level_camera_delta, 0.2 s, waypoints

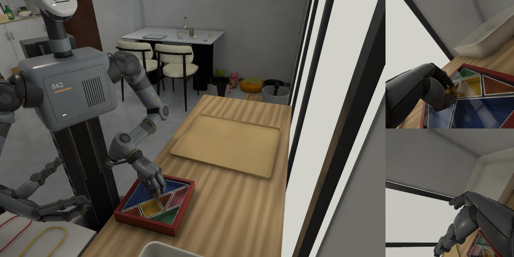R -284 393 407, 76 -17 62, 64 39 -67, 96, tips 17 -13 122, 29 106 123, 6 107 125, -18 107 121. L -155 699 665, 27 94 -23, -79 35 50, 16, tips 17 -32 122, 25 -66 125, 6 -64 124, -14 -43 56. Base. Camera 766, -1 54 84, 100 2 0

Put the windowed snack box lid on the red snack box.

R500500500t500500500 L500500500500500500503t500503500i500498500m500498500r500500500 B500500500
